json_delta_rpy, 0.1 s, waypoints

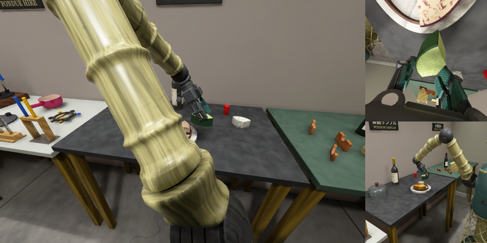R 197 -726 141, -57 3 -82, -6 -100 0, 56. Base. Head -70 32. Camera 80 -84 492, 29 -80 -52, -94 -34 0

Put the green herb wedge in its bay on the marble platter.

{"arm": {"position": {"x": 61.7, "y": 56.8, "z": -1.9}, "rotation": {"roll": 0.0, "pitch": 0.1, "yaw": 39.2}, "grip": 0.46}, "head": {"pan": 0.3, "tilt": 0.0}}
